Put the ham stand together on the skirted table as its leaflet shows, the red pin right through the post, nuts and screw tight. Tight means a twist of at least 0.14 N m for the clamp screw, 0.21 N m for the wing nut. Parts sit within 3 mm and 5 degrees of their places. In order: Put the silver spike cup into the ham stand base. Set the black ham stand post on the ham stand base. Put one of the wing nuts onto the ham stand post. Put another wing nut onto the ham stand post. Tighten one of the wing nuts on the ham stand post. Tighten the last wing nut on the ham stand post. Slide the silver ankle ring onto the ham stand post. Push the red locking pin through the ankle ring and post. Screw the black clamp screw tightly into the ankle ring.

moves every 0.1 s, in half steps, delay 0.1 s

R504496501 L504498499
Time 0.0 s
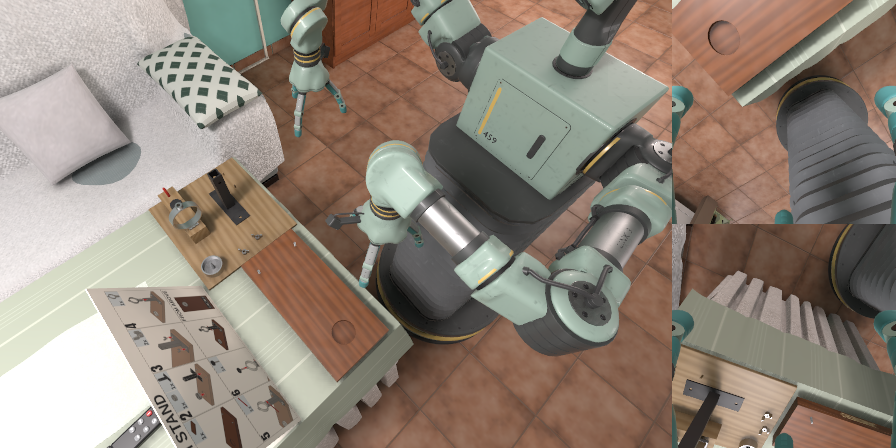C561 R479668432500600500559500419142t500418647i571541647m429541647e511581489 L516664331500600500441500581142t500582647i571459647m429459647e568615284

B500497504
B500490514
R502498500 B500481527
B500472540
B501463552
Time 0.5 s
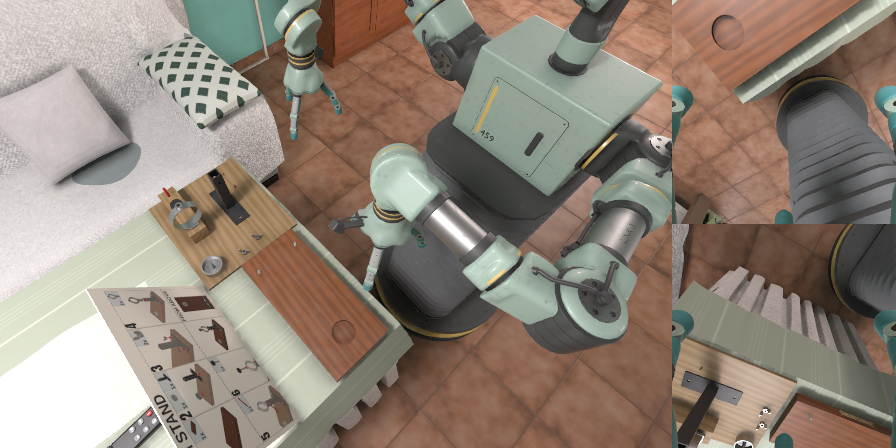C561 R475668429500600500563500423142t500418647i571541647m429541647e505581488 L518664330500600500437500577142t500582647i571459647m429459647e570615285

L497498505 B502456561
L497498503 B502451568
B503448573
B503447576
B503447575
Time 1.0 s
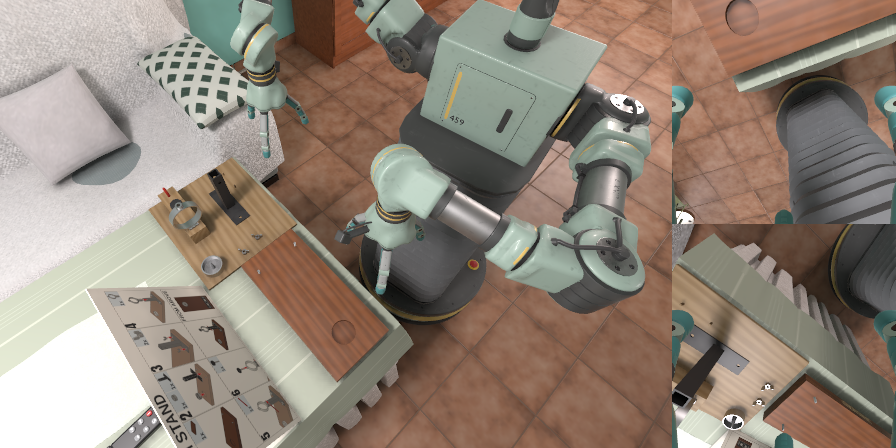C561 R456668417500600500579500438142t500418647i571541647m429541647e471581479 L519664329500600500421500562142t500582647i571459647m429459647e581615297

B502450571
B502454564
B502460556
B501468546
B500477534
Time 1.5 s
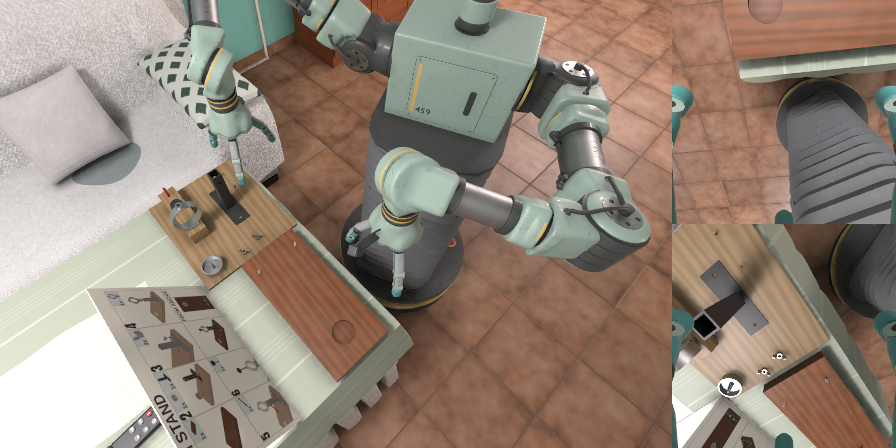C561 R437668395501600500592500462142t500418647i571541647m429541647e437580461 L521664328500600500408500538142t500582647i571459647m429459647e590615313

B500486520
hold
hold
hold
hold
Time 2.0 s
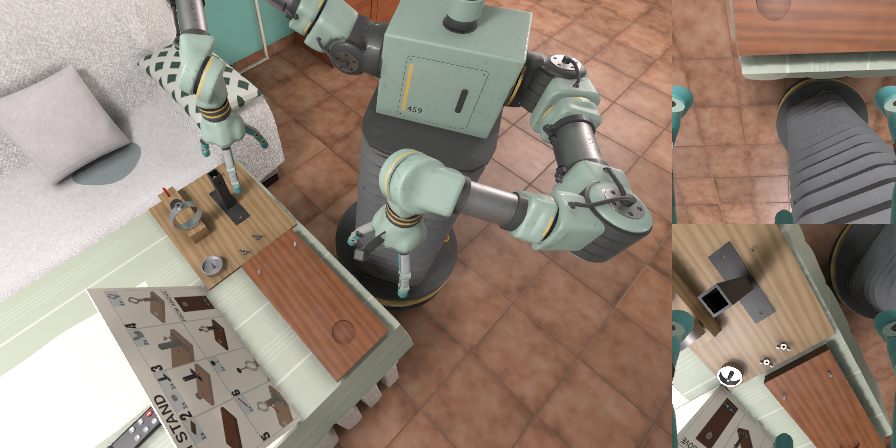C561 R435668390500600500594500466142t500418647i571541647m429541647e429580455 L523664327500600500406500534142t500582647i571459647m429459647e592615317

hold
hold
hold
hold
hold
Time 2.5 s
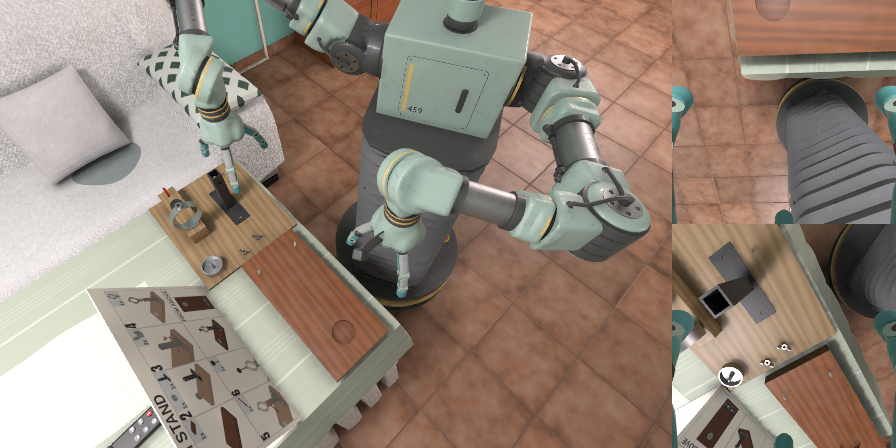C561 R434668390500600500594500466142t500418647i571541647m429541647e429581455 L522664327500600500406500534142t500582647i571459647m429459647e591615317

hold
hold
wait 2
R499496504
R494494507500502502500
R484492513498504501500e496510516
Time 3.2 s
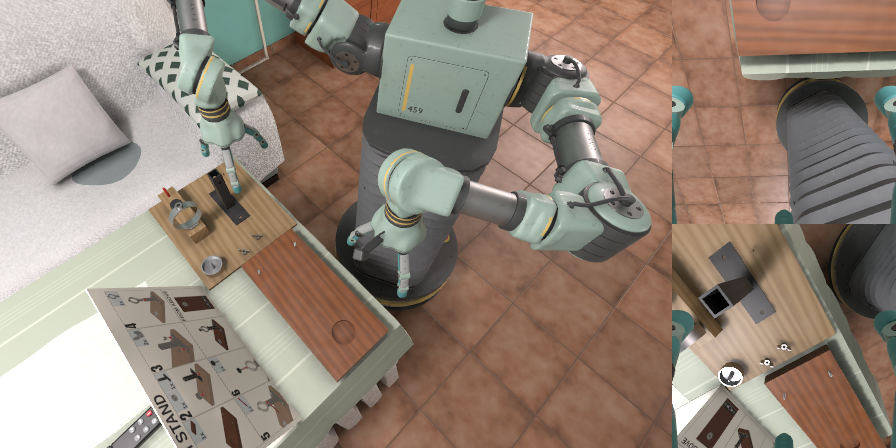C561 R434668390500600500594500466142t500418647i571541647m429541647e429581455 L522664327500600500406500534142t500582647i571459647m429459647e591615317

R477492517498506501500e494518525
R470492521497506503500e492524533
R465492526497508503500e493528537
R462494529495510503500e492534541
R459496531496510501500e491540545
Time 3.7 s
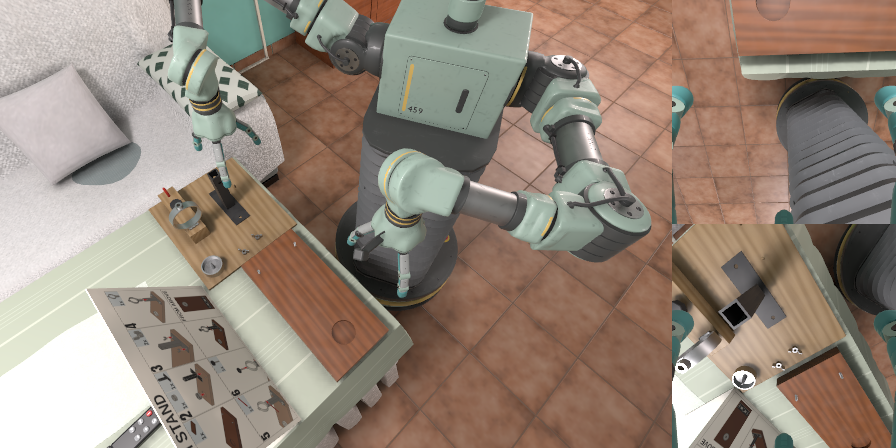C561 R429667394499600498593500462142t500418647i571541647m429541647e429584461 L522664327500600500406500534142t500582647i571459647m429459647e591615317

R459500533496510501500e489548545
R458504535496510501500e487556544
R461508533496510499500e485564542
R464514530499508498500e484570539
R466518527499506498500e482576529
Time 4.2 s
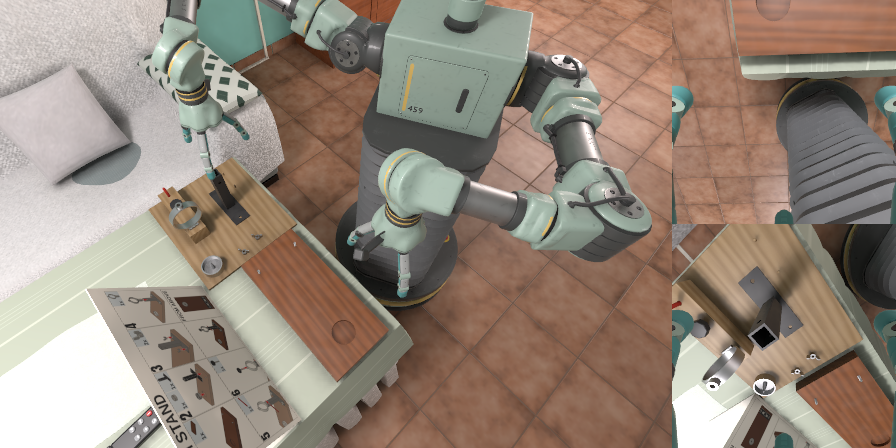C561 R420668400499600495590498456142t500418647i571541647m429541647e427594472 L522664327500600500406500534142t500582647i571459647m429459647e591615317

R470524519499504496500e481582520
R476526513499504496500e481584512
R483528504500502494500e479586501
R487528493500500494500e478584488
R492526483500496494500e477586478
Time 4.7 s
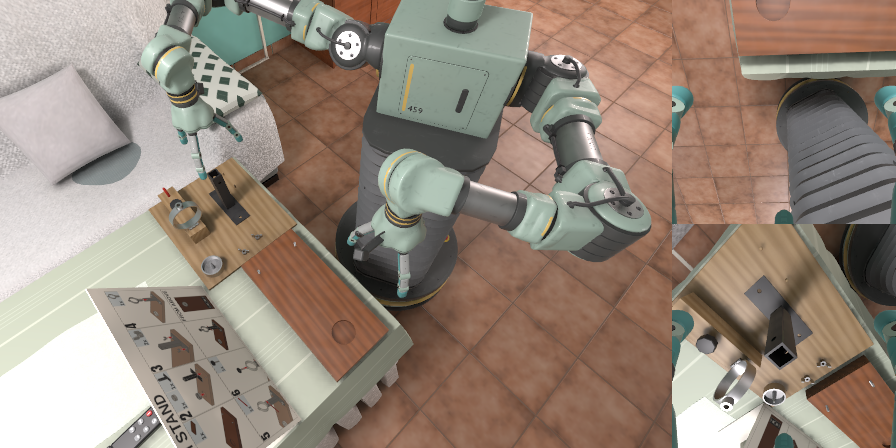C561 R414673403503600493588495453142t500418647i571541647m429541647e424609477 L522664327500600500406500534142t500582647i571459647m429459647e591615317

R496524474501494496500e476580465
R500518467503492497500e476572457
R504512462502490499500e476560447
R505506456502490499500e480552441
R505500454504490501500e483544438
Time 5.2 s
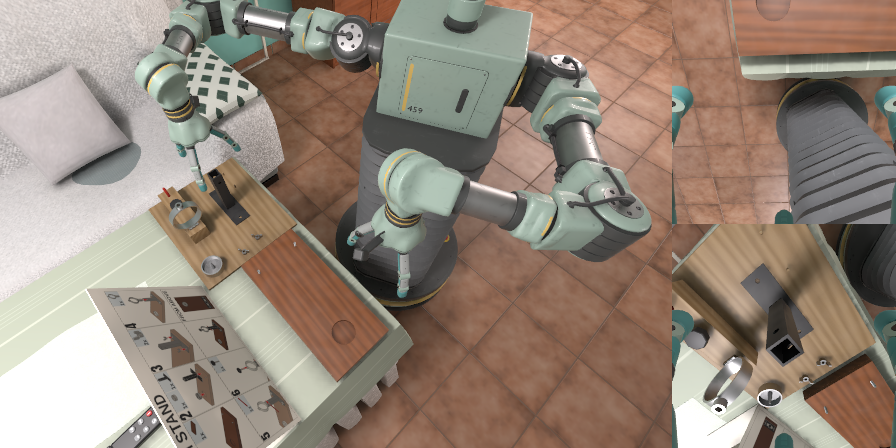C561 R413678397506600494590492457142t500418647i571541647m429541647e420624471 L522664327500600500406500534142t500582647i571459647m429459647e591615317

R506494452503490503500e484534434 Le496498501
R508488452503488505500e486522434 Le496500501
R508482452503490505500e487516437
R507478456503490505500e489508439
R506476460502492507500e492502442 Le496504501
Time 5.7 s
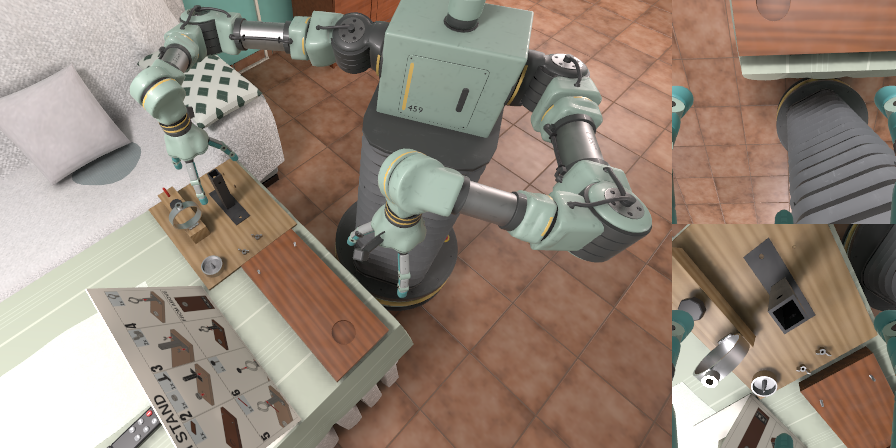C561 R414677387505600497593494464142t500418647i571541647m429541647e416630460 L522664327500600500406500534142t500582647i571459647m429459647e591615317

R505476464502492507500e492498449
R505476470502494507500e493494453
R506478477503494505500e495494462
R504480483503496505500e496492468
R503486486
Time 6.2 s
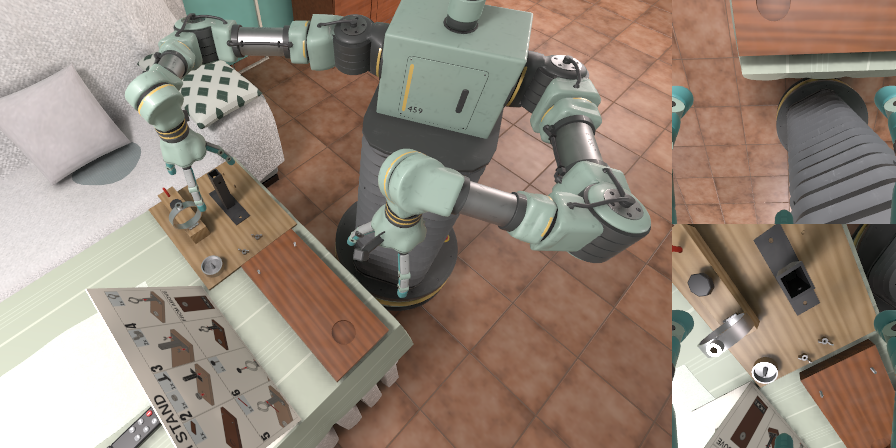C561 R414673381502600499595498468142t500418647i571541647m429541647e415629450 L522664327500600500406500534142t500582647i571459647m429459647e591615317

R504490493
hold
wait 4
R504494501
R506492501
hold
